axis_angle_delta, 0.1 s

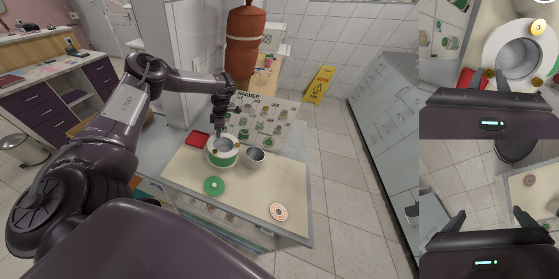R 458 -353 336, 0 0 -100, 0 100 0, 110. L 594 301 146, 0 0 -100, -85 -52 0, 31. Base. Head 34 48. Camera 122 43 690, 55 37 -74, 55 -83 0

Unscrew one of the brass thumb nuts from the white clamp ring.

right position: 0.0 0.0 0.0
left position: 0.0 0.0 0.0; rotation: 0.00 0.00 -1.00 28.3
base: 0.0 0.0 0.0
